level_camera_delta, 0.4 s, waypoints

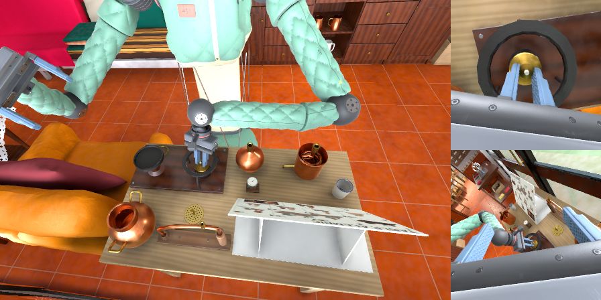R -400 278 352, 85 38 -37, -51 37 -78, 110. L -146 675 436, -14 95 -28, -89 0 46, 21. Camera 762, -7 81 58, 100 8 0

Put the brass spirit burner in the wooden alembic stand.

R500500500500500500500 L499518501501500500492
